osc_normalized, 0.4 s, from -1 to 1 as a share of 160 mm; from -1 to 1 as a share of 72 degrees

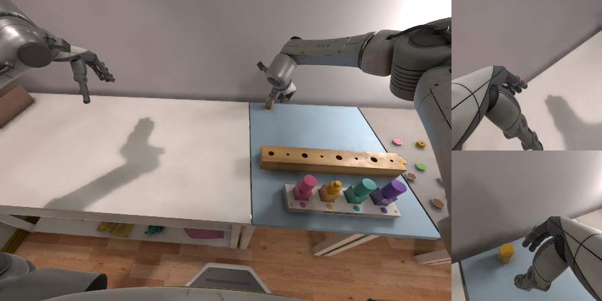R 820 -162 70, 22 18 -96, 62 -79 -1, 56, tips 13 15 134, 26 87 136, 7 87 135, -11 44 71. L 608 441 234, 0 0 -100, -100 0 0, 104, tips 9 10 133, 25 -112 135, 6 -113 135, -11 -113 131. Base. Camera 133 8 539, 64 5 -77, 7 -100 0

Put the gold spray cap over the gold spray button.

[0.183, 0.022, -0.040, 0.010, -0.019, 0.003, -0.08, 0.000, 0.000, 0.000, 0.000, 0.000, 0.000, 0.000, 0.000, 0.000, 0.000, 0.000, 0.000, 0.000, 0.000, 0.000, 0.000, 0.000, 0.000, -1.00, 0.000, 0.000, 0.000, 0.000, 0.000, 0.000, 0.000, 0.000, 0.000, 0.000, 0.000, 0.000, 0.000, 0.000, 0.000]
